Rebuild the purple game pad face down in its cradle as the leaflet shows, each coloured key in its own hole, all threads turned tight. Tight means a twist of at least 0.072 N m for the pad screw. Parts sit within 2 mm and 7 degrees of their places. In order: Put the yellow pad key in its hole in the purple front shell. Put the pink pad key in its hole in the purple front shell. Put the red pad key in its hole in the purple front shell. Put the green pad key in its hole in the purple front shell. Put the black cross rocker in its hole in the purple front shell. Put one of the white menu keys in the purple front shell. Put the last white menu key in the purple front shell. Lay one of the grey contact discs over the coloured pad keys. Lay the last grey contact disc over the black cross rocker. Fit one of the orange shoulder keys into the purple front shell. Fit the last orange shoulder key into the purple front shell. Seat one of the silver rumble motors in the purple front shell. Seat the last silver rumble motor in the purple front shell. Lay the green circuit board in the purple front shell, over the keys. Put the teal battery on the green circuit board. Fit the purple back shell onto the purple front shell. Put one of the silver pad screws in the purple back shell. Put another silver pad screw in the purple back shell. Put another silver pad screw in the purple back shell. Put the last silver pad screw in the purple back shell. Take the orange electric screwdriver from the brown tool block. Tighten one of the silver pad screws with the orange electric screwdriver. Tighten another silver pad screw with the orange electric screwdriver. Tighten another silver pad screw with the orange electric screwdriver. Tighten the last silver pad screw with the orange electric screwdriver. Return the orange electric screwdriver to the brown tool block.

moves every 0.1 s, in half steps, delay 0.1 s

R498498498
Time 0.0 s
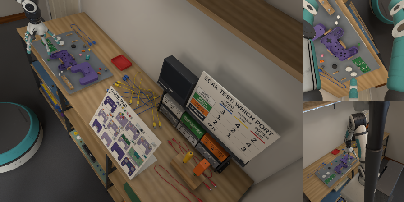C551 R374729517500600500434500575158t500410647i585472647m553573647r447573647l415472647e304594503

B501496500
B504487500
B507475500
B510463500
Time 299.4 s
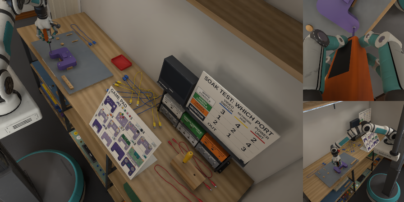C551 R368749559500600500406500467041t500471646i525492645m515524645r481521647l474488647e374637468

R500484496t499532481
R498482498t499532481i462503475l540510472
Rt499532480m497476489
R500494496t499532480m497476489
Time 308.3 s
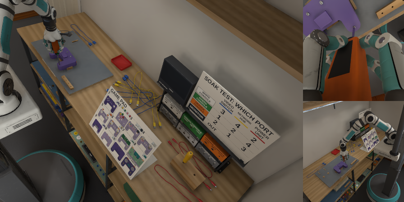C551 R387749533500600500426500432041t500471646i525494645m511525645r479520647l474486647e383618456

Rt499532480m499475489r515472481l540509472
hold
R500494498t499532480i463504475m500475489r515472482l540510473
hold
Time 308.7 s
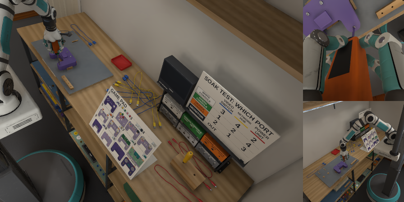C551 R387749533500600500426500433041t500471646i525493645m512525645r480520647l474487647e383618456

R500492496t499532480i463504475m500474489l540511473
R500490496t499532480
R500488496t499532480i462504474m500474489
R498484498t499532481l540511472
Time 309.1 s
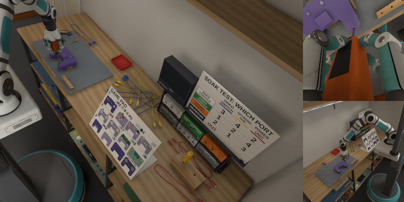C551 R387748533500600500426500433041t500471646i525492646m514524645r481521647l474488647e383617456

R498484498t499532481
Rt499532480i462504474l540510471
Rt499532480m499475489
Rt498532480
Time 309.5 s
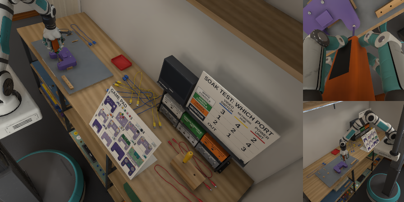C551 R387746533500600500426500433041t500471646i525491646m516523646r482522647l474489647e383617455

Rt498532480l539510472
R500478496500504500500t498532480m499475488
R502450496500510500500t498532480l540510472
R502426496500516500500t498532481l540510471
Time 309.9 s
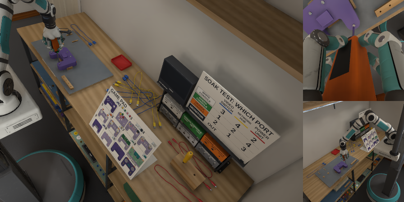C551 R387741533500600500424500435041t500472646i526490646m517523646r483522647l475490646e383614453

R502412496500518500500t498532481
R502402496500520500500t498532481m498475489
R504398494500522500500t498532481r510470482
R506394492500524500500t498532481
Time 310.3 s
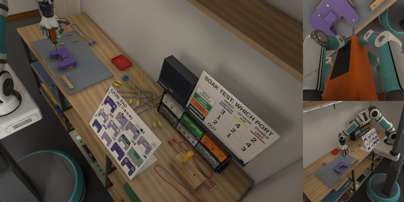C551 R388721532500600500414500448041t500472646i526490646m518523646r484523647l475490646e382606444

R510394492500524500500t498532481r509469482
R512394490500522500500t498532480
R516396488500522500500t498532480
R524398486500524500500t498532480m498476489l540509472
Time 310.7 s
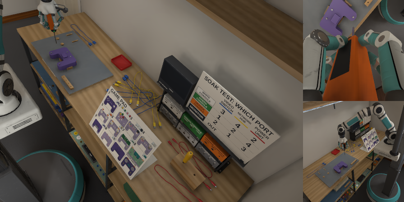C551 R390701531500600501407501462041t500472646i526490646m518523646r484523647l475490646e382601437

R534402481498524500500t498532481
R551418473498522500500t498532480r508469482
R569444463500522500500t498532480l539508472
R583468456500524500500t498532480
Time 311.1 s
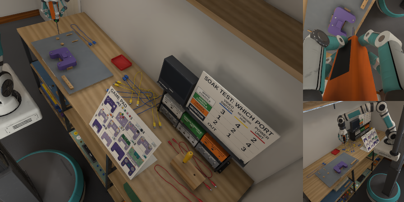C551 R402681526500600500402500482041t500472646i526490646m518523646r484523647l475490646e385595427

R589486452500524500500t498532480
R591494452500522500500t498532480
R591496452500522500500t498532480
R591496450500524500500t498532480r507469482
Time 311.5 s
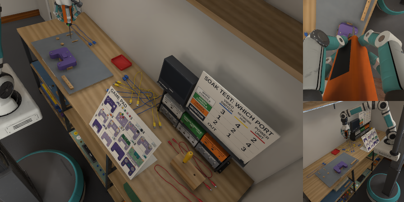C551 R422680515499600501400499500041t500472646i526490646m518523646r484523647l475490646e390593421

R591496450500524498500t498532480m499476489
R591496450498522498500t498532480
R591496452498522498500t498532480
R593496452500524500500t498532480
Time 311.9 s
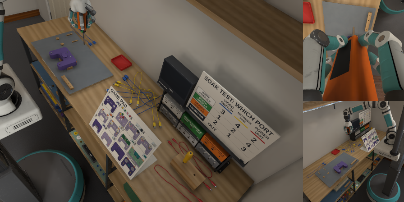C551 R443680505500600500402500518041t500471646i526490646m518523646r484523646l475490646e395592418

R593496452500524500500t498532480
R591496450500522498500t498532480i461506474
R591498450500522498500t498532480
R591496452500524498500t498532480
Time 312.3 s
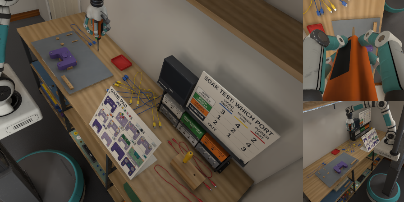C551 R464680495500600500407500535041t500471646i526490646m518523646r484523646l475490646e402594417

R591496452500524498500t498532480l540508472
R591498452500522500500t498532480
R591502450500522500500t498532480
R587518452500524498500t498532480l539507472
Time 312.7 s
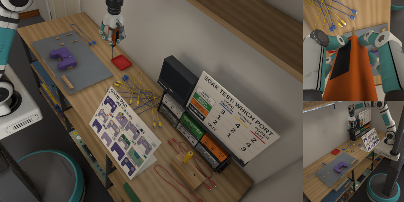C551 R482680486499600500413499550041t500471646i526490646m518523646r484523646l475490646e408596417

R581536456500524498500t498532481
R567558463500522498500t498532481
R553574471500522498500t498532481
R538580479500522500500t498532481
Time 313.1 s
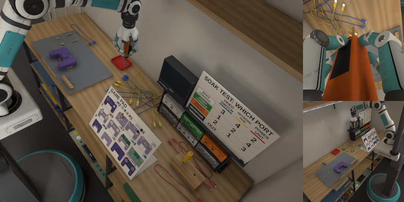C551 R500693477500600500425500566041t500471646i526490646m518522646r484522646l475490646e421602418

R526576484500520500500t498532480
R516562488500516498500t498532480
R508546492500512498500t498532480
R502526494t498532480r506469483
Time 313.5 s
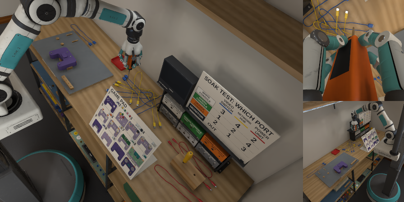C551 R505707474500600500433500575041t500471646i526490646m518522646r484522646l475490646e426606420

R500508496500502500500t498532480
Rt498532481
Rt498532481
R498496498500500498500t498532480
Rt498532480
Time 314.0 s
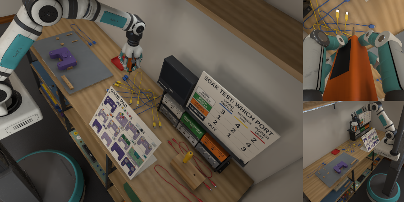C551 R505710474500600500435500576041t500471646i526490646m518522646r484522646l475490646e427607421

Rt498532481 B500499500
Rt498532481 B500493500
Rt498532481 B499482500
Rt498532481 B499471500
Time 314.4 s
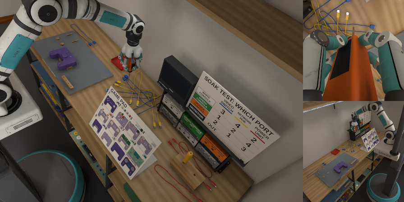C551 R505710474501600500435501576041t500471646i526490646m518522646r484522646l475490646e428607420

Rt498532480 B499460500
Rt498532480l540506472 B498451499
Rt498532480 B498444499
Rt498532480l539506473 B498440500
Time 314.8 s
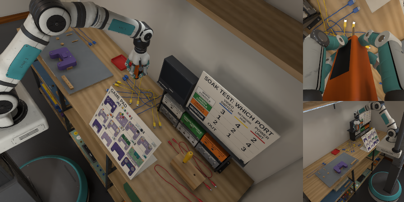C551 R516710460500600500435500576041t500471646i526490646m518522646r484522646l475490646e439607406

Rt498532480 B498437500
Rt498532480 B498437499
Rt498532480 B498439499
Rt498532480 B498442500
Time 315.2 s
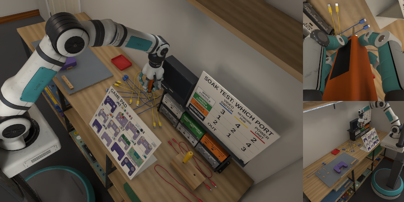C551 R534710438500600500435500576041t500471646i526490646m518522646r484522646l475490646e456607385

Rt498532480 B498448500
Rt498532480 B498457500
Rt498532480r506470483 B499466499
Rt498532480 B499477499
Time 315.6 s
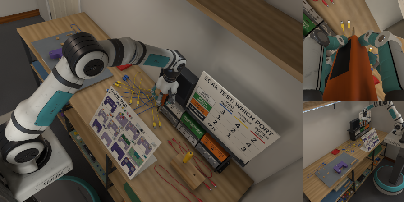C551 R549710420500600500435500576041t500471646i526490646m518522646r484522646l475490646e470607367

Rt498532480 B500488500
Rt498532481
Rt498532481
Rt498532481
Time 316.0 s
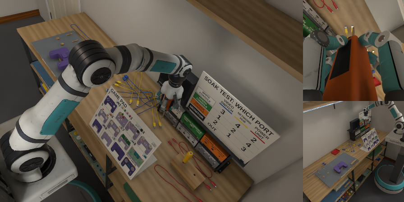C551 R553710415500600500435500576041t500471646i526490646m518522646r484522646l475490646e475607362

Rt498532481
Rt498532480
Rt498532480
Rt498532480r506470484
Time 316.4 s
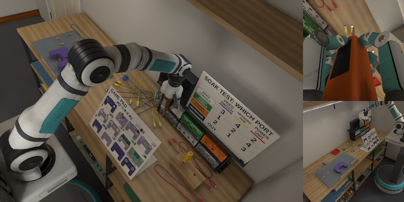C551 R553710415500600500435500576041t500471646i526490646m518522646r484522646l475490646e475607362

Rt498532480
Rt498532481
Rt498532481
R504496492t498532480
R510496484t498532480
R522496468t498532480
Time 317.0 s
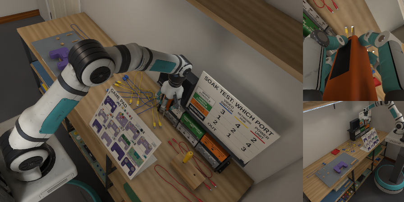C551 R554710414500600500435500576041t500471646i526490646m518522646r484522646l475490646e475607362

R537496453t498532481
R549496439t498532481
R557496429t498532480
R561496423t498532480
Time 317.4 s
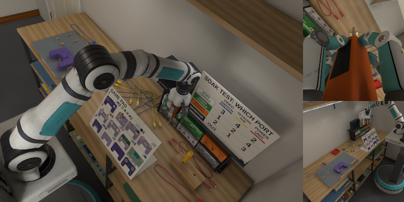C551 R563710403500600500435500576041t500471646i526490646m518522646r484522646l475490646e479609358

R561496423t498532480l540505473
R561496425t498532480
R561496425t498532480l539505473
R561496423t498532480
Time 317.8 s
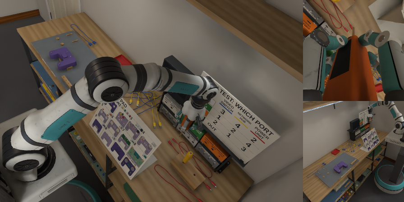C551 R579710385500600500435500576041t500471646i526490646m518522646r484522646l475490646e488614351

R561498423t498532480
R559504425t498532480
R557516427t498532480
R551536435t498532480
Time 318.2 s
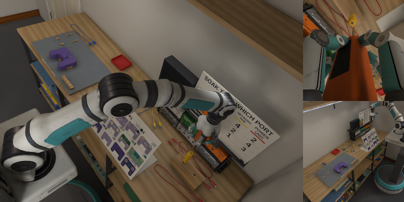C551 R593712368500600500435500576041t500471646i526490646m518522646r484522646l475490646e497622345

R545556445t498532480m499476489
R535572457t498532480
R524580466t498532480
R516578476t498532480
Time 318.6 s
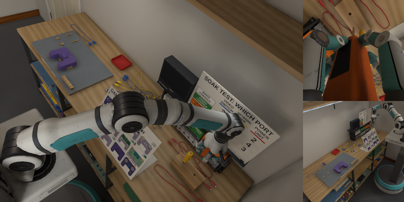C551 R601728357500600500435500576041t500471646i526490646m518522646r484522646l475490646e505635342

R512570482t498532480
R506558488t498532480
R502544494t498532480
R500526496t498532480
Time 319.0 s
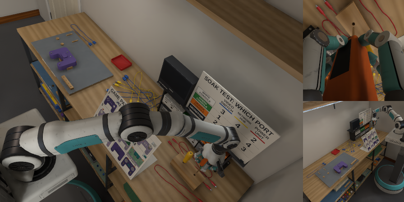C551 R604742354500600500435500576041t500471646i526490646m518522646r484522646l475490646e509644341

Rt498532480
R496496500t498532480
Rt498532480
Rt498532480
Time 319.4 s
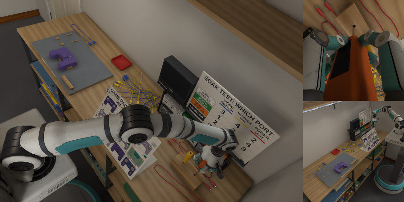C551 R604744354500600500435500576041t500471646i526490646m518522646r484522646l475490646e509644341

Rt498532480
Rt498532480
R494496504t498532480
Rt498532480
Rt498532480
Rt498532480
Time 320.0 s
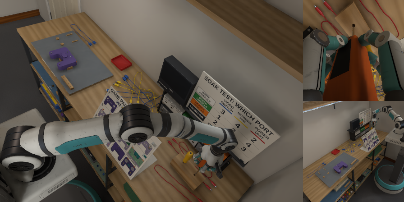C551 R604744355500600500435500576041t500471646i526490646m518522646r484522646l475490646e509644341

Rt498532480
Rt498532480
R498500502t498532480
R498506502t498532480
R496510502t498532480
R496512502t498532480
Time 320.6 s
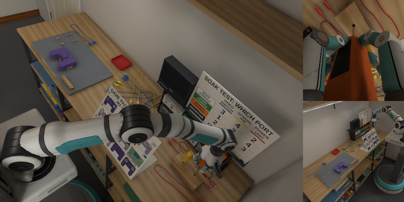C551 R604745355500600500435500576041t500471646i526490646m518522646r484522646l475490646e509645341

R496522500t498532480
R498534500t498532480
R498542500t498532480m500476489
R494550500t498532481r505471485l539504474
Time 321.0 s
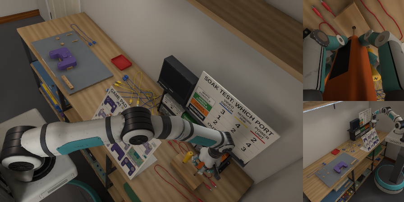C551 R604750355501600500435501576041t500471646i526489646m518522645r484522646l475490646e510649341

R492566500t500529484i464514475m478473478r522469475l536515474
R492580500500500504500
R502540500
R496512500t500525487i467510480m483475482r517472480l532510479
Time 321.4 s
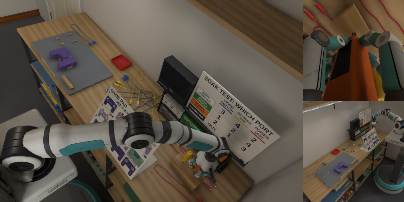C551 R604762355499600500435500576040t500472646i527491646m517523645r486524646l475492646e512655342

R494502500t500510495i485504493m492488494r507487493l515504493
Rt500499500i499500500m500499500r500499500l500499500
Ri501500500m500501500r499500500
Rt500499500l500500499
